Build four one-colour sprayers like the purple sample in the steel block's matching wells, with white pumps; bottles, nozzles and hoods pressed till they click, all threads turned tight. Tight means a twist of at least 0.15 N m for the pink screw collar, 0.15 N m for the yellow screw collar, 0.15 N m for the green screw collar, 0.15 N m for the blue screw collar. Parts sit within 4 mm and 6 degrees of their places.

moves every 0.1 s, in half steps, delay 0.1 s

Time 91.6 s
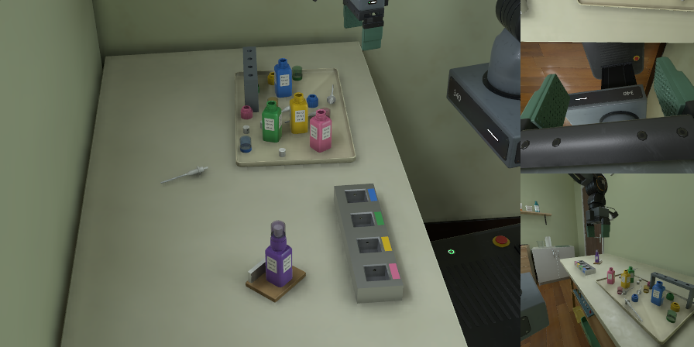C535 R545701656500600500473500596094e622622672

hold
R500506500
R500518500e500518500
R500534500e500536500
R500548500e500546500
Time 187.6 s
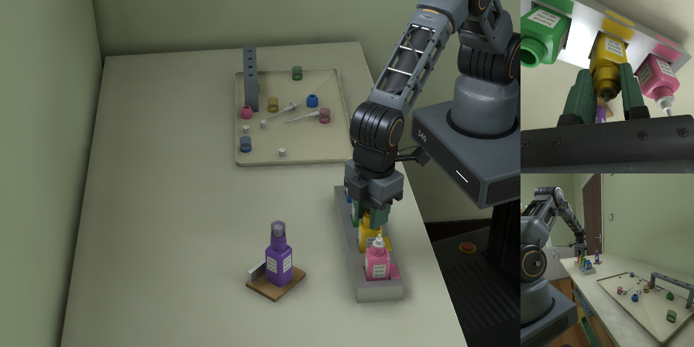C535 R541743560500600500563500422027e586661624

hold
R498500499500500500492
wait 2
R500500500500546500500
R500500500500590500500
R500500500500610500500
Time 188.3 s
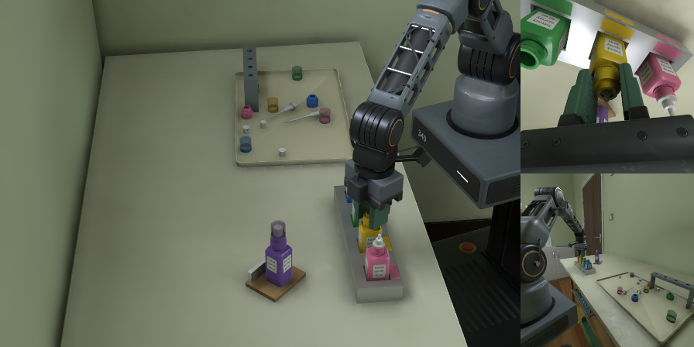C535 R541743560500600500553500415027e586661623

R498500499500610500500
R498500499499610502500
R498500499499612502500
R498500499499612502500
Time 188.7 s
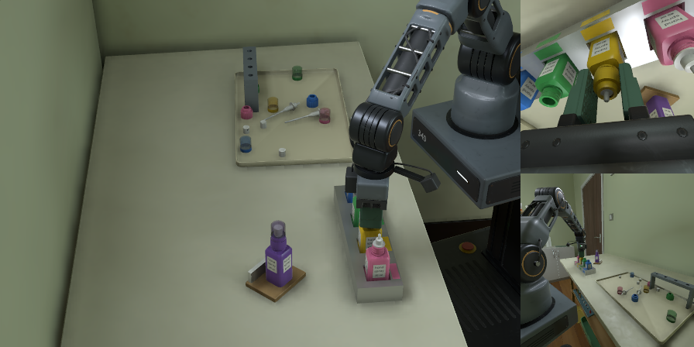C535 R541743560500600500476500403027e586661623

R500500500499610502500
R500500500499610502500
R498500499499612502500
R498500499499612502500
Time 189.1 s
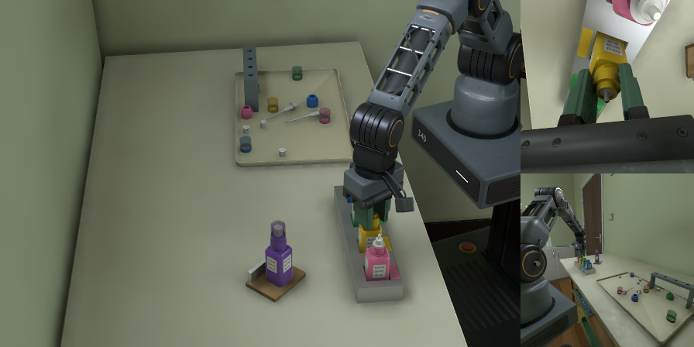C535 R541744560500600501413500450027e586661623

R498500499498610501500
R498500499498610501500
R498500499499612502500
R500500500499612502500
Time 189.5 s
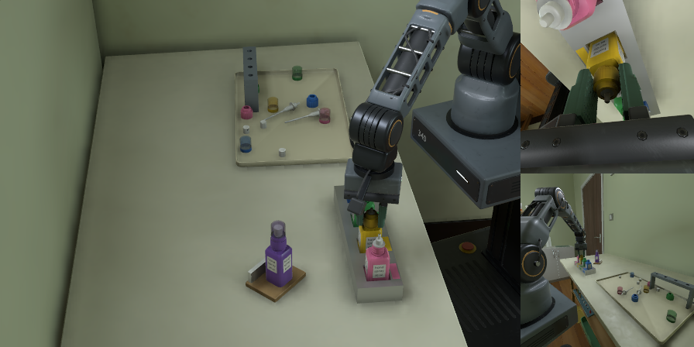C535 R541744560500600500404500529027e585661623

R500500500499610502500
R500500500499610502500
R500500500500612500500
R500500500500612500500
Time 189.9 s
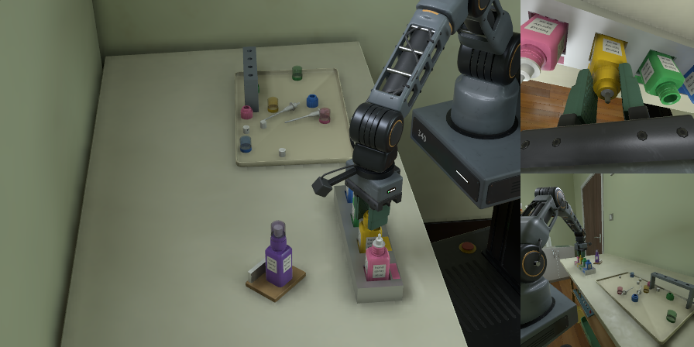C535 R541744560500600500455500589027e586661623

R500500500500610500500
R500500500500610500500
R500500500500604500500
R500500500500570500500
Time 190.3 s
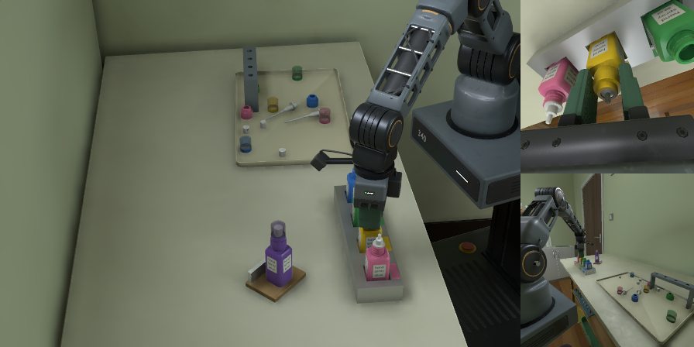C535 R541744560500600500532500595027e586661623

hold
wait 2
R500500500500502500511
hold
hold
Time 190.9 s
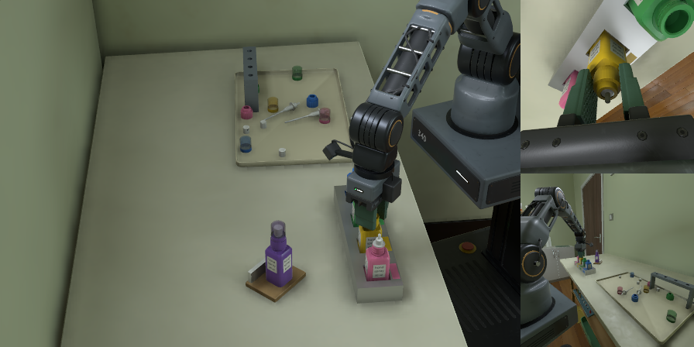C535 R541744560500600500559500581027e586661624

hold
hold
hold
hold
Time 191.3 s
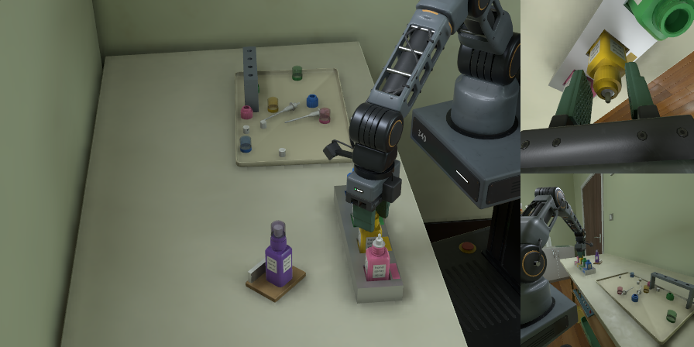C535 R541744560500600500559500580038e586661623

hold
R499476502
R496450505500494500487
R483440533500478500500
R468450562502462499500
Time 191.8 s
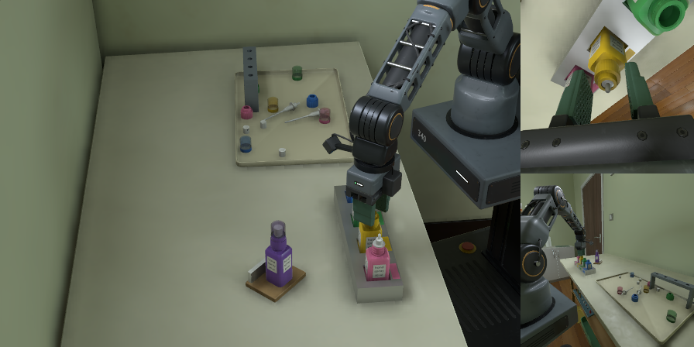C535 R541739560500600500558500581038e586659625

R458464586502454499500
R453478595501450498500
R452488599501450498500
R452494599502450499500
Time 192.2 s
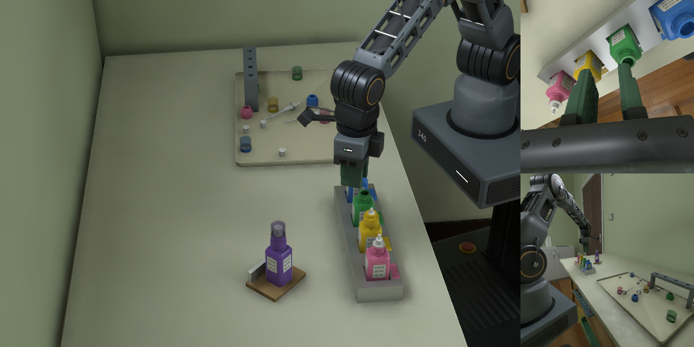C535 R533731576501600500530500595025e587653635

R452498599502450499500
R451500601502450499500
R449500600501450498500
R449504600501450498500
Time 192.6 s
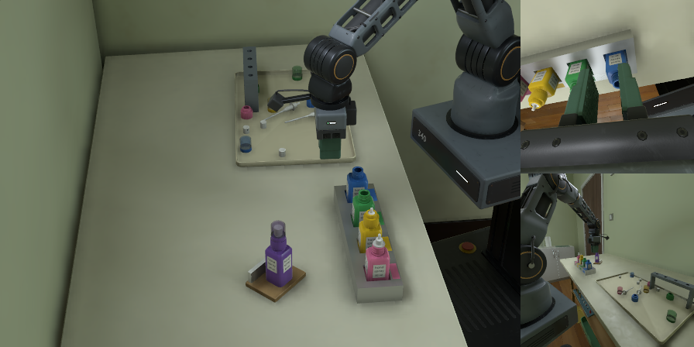C535 R523730598501600501494499600025e586650644

R449506600502452499500
R452508599502452499500
R452510599502450499500
R449512600502450499500
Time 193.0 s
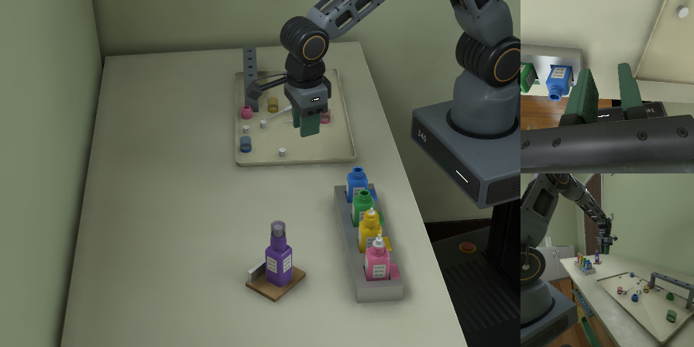C535 R513731619502600502460499591025e583649651

R450512598502450501500
R452514599500450500500
R452516599501450498500
R450520598502450499500
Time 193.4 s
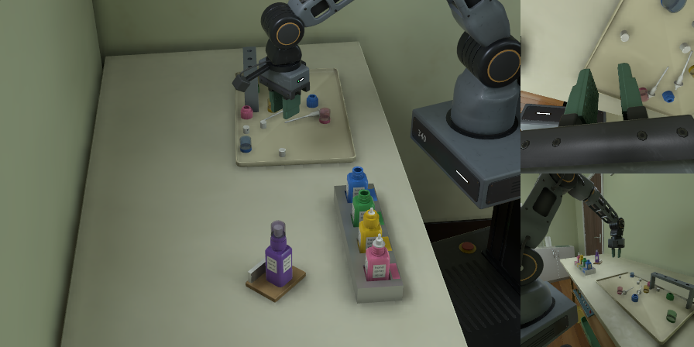C535 R504734640501600503429499571025e578650657

R451522596502450499500
R453526595502450499500
R453532595500450500500
R454538593500450500500
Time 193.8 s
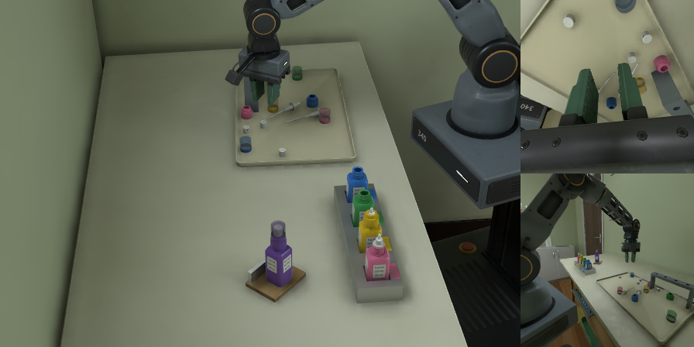C535 R494738661502600505409500541025e570655663

R458548586502452501500
R463556575502454499500
R474558549502464501500
R487554525500474500500
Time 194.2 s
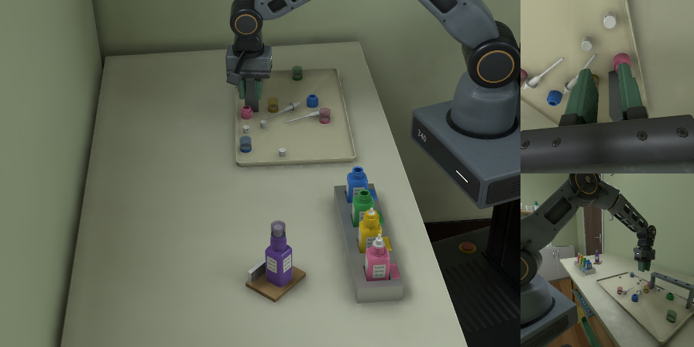C535 R485748679501600505400500507025e561662670

R496532507
hold
hold
R501502498
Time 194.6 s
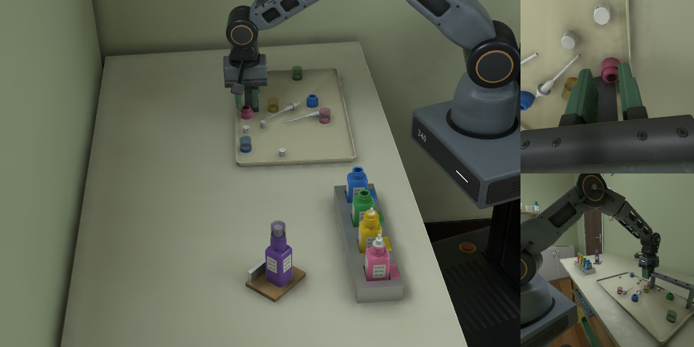C535 R484755682500600505400500495025e558666672

hold
R498506501
R495512503
R497522503
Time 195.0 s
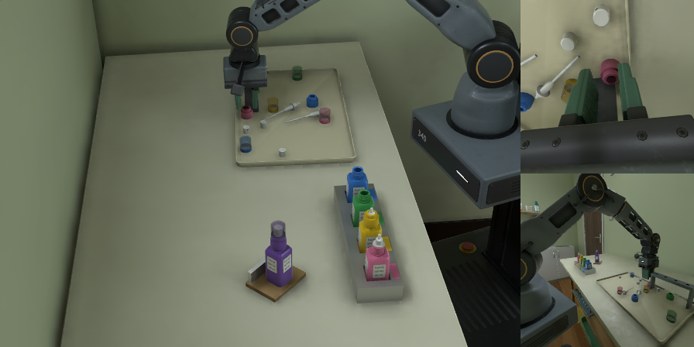C535 R483756683500600505400500495025e558666672

R499526502
R499524502
R499520502
R500512500
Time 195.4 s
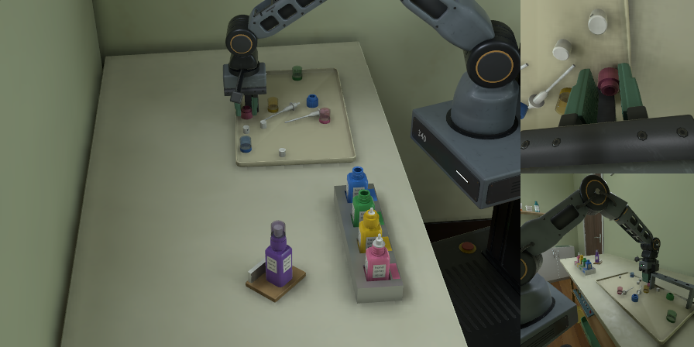C535 R483761683500600505400500496025e556668672

hold
hold
R500500500499498502475
hold
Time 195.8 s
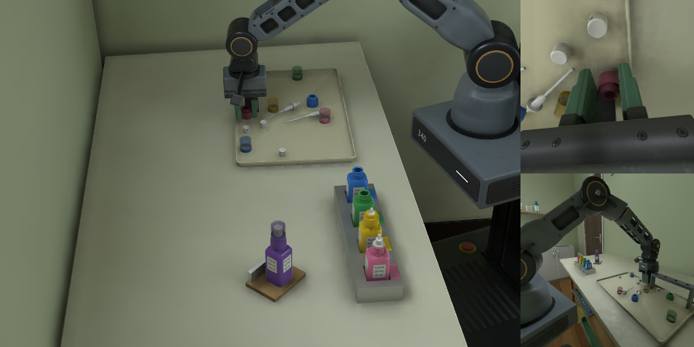C535 R483762683500600505400500495025e555669672

R500498500500500500500
hold
hold
hold
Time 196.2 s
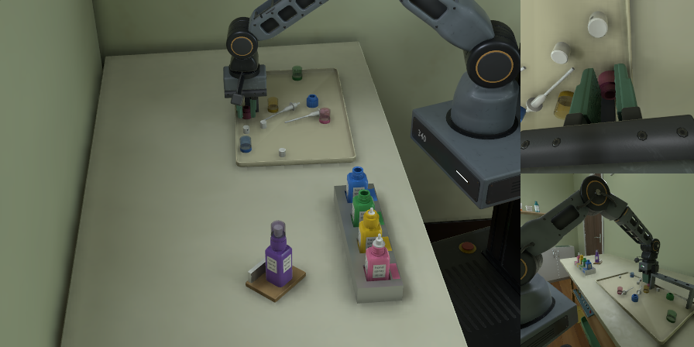C535 R483762683500600505400500495018e555668672

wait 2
R500486500
R500470500
R501458498
R501456498
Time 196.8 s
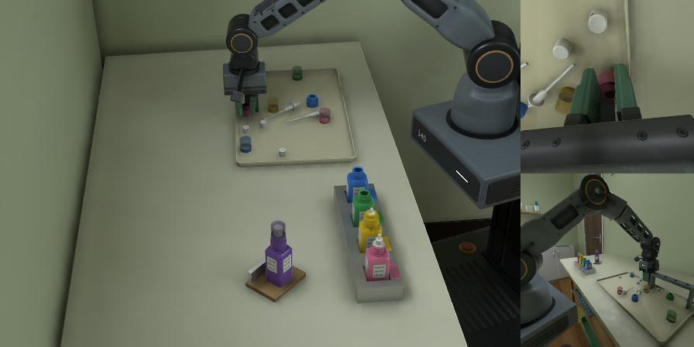C535 R483759683499600505400500495018e556667672

R499454498
R501454498
R501454496
R501454496
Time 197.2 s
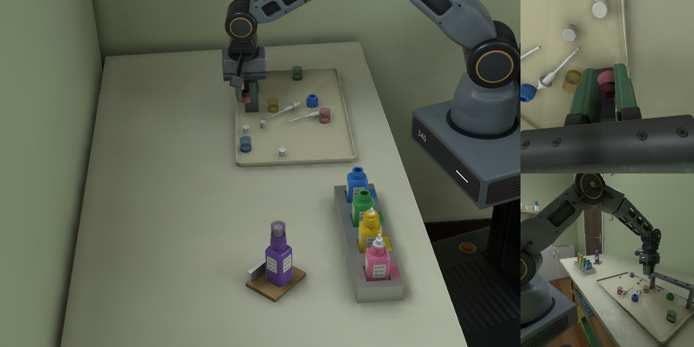C535 R483749682500600505400500495018e559664672

R502450492500496500500
R506446485500488500500
R518444459500476500500
R531446432500466500500
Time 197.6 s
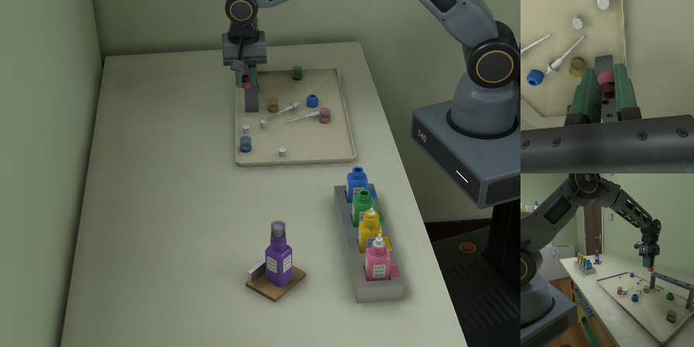C535 R484739681499600505400500491018e563660671

R543456412501460498500
R545466407501458498500
R545474405498458499500
R546476403498458499500
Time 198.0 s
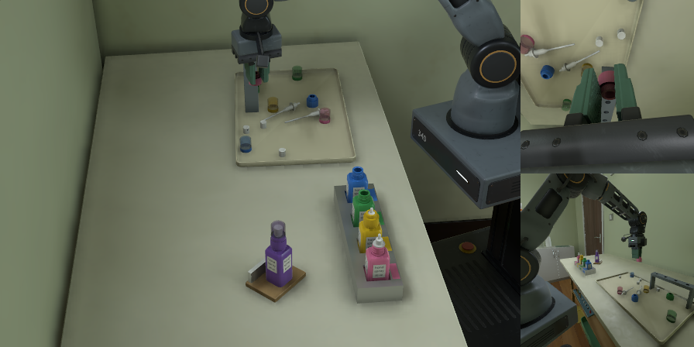C535 R491729664498600506407500464018e572653665

R548480403500458500500
R548484401501458498500
R548486401499458498500
R546488401498458499500
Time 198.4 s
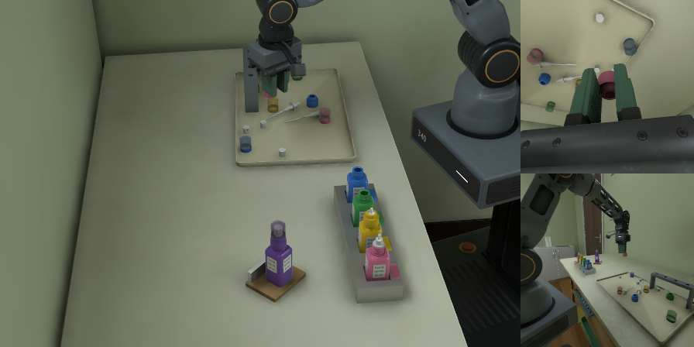C535 R501725643496600505422500438018e581649659

R546488401498460499500
R548490401500460500500
R548492401500458500500
R548494401498458499500
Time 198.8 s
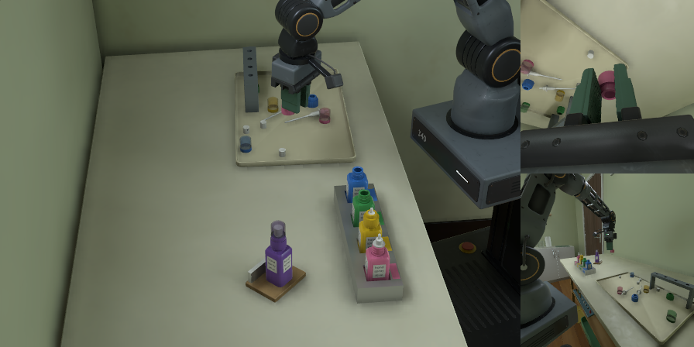C535 R510722622495600503444500417018e586647653

R546496401499458498500
R546496401499458498500
R546496401500458500500
R548498401500460500500
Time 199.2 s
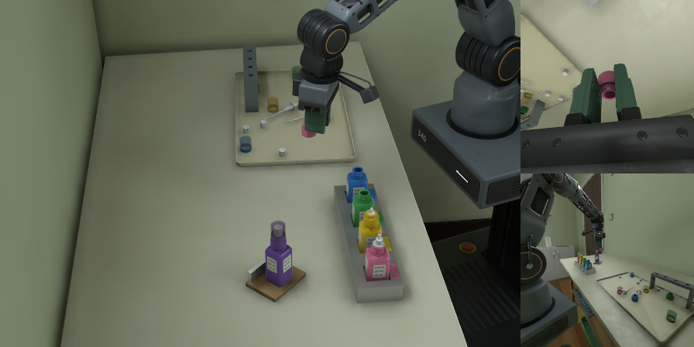C535 R520721601495600502472500404018e588648647

R548502401498460499500
R546502401498458499500
R546504401498458499500
R548506401500458500500
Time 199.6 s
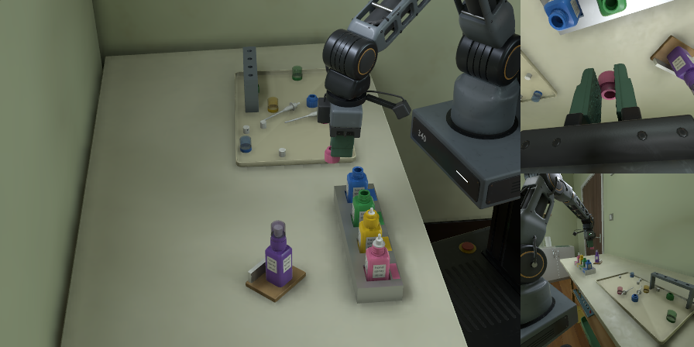C535 R530721580495600500502500400018e589651639

R548508401500458500500
R546512401498460499500
R546518403498460499500
R541526412498462499500
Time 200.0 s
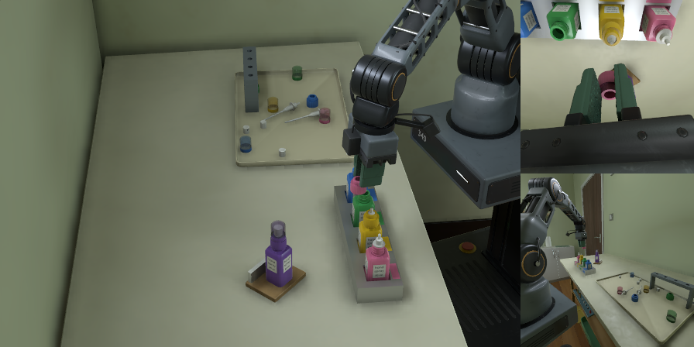C535 R539723559495600499532501405018e589656627

R530534436498470499500
R515538461498478499500
R505524483
R501508496500496500500
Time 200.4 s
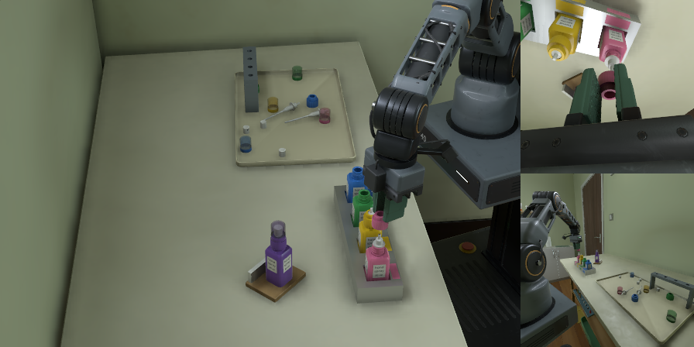C535 R546729544496600497553500415018e589664618

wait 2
R498500499
hold
R498504499
R498508501
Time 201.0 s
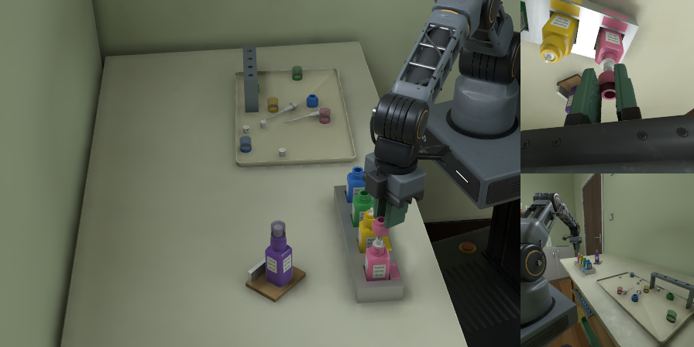C535 R546730543496600497554500416018e589664617

R496514501
R498520501
R498526499
R500528500
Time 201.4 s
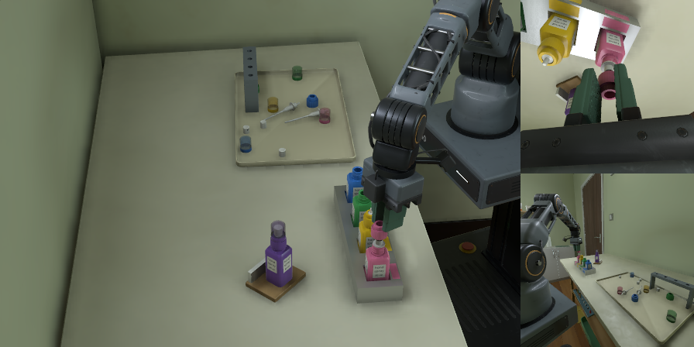C535 R545733544496600497554500416018e588665617

R500524500
R500514500
R500506500
R499504498
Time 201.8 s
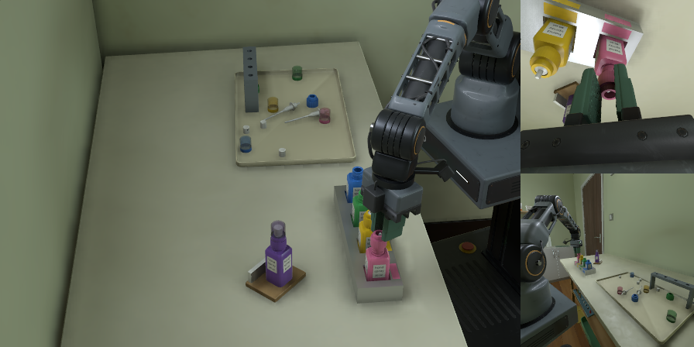C535 R545737543496600497554500416018e588666616

R499506498
R499510498
R501512498
R500514500500500500500
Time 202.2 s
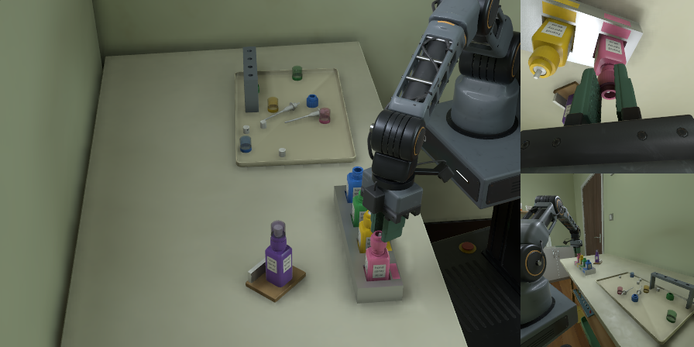C535 R545738543495600497554500416018e587666616

R500516500
hold
hold
R500510500
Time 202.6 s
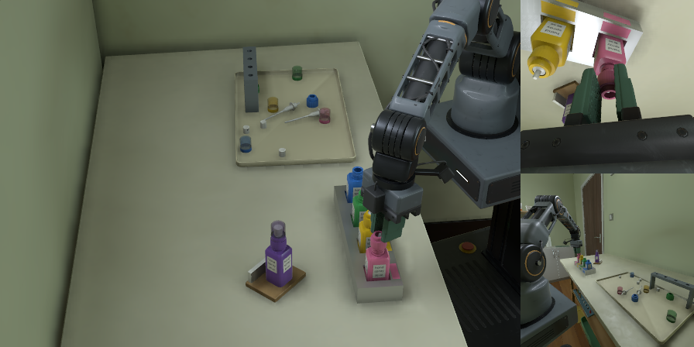C535 R545738543495600497554500416018e588666616

R500504500
R502504499
R504504499
R504504501
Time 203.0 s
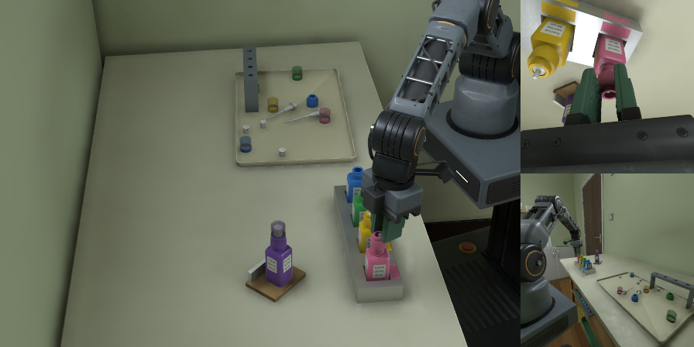C535 R545738543495600497554500416018e588666616

R503502503
R501498504
R499498504
R497498503
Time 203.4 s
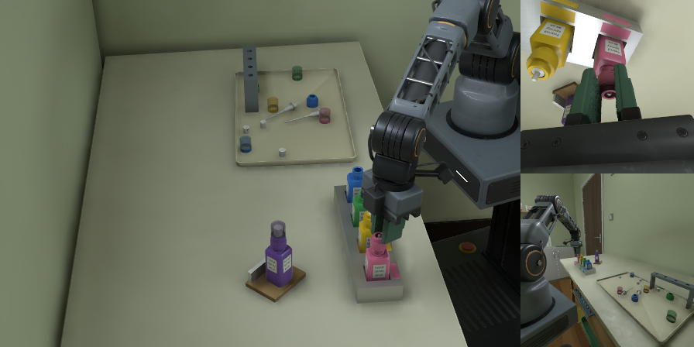C535 R545738543495600497554500416018e588666616

R496500501
R496500499
R499500498
R501500496
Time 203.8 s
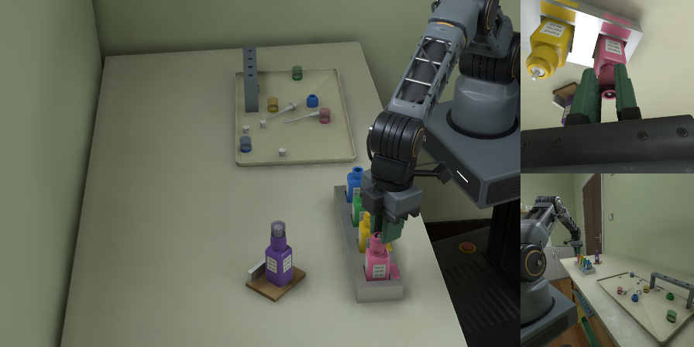C535 R545738543496600497554500416018e587667616

R503500497
R504500499
R504500501
hold
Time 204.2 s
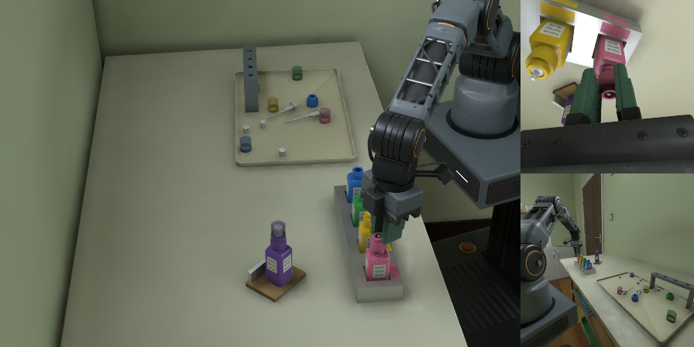C535 R545738543495600497554500416018e587667615

R499500502
R499504502
R499510502
hold
R498504499
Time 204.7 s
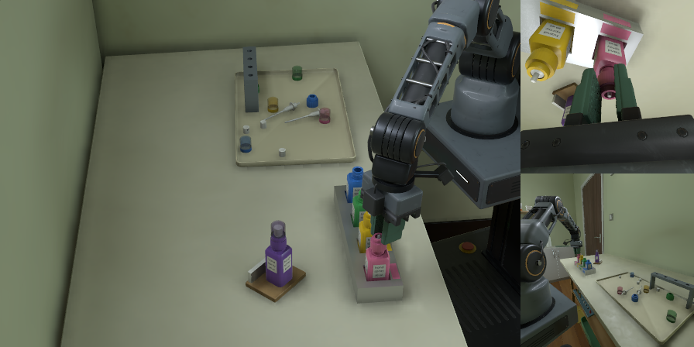C535 R545739543495600497554500416018e587667615

hold
hold
R498504499500500500519
hold
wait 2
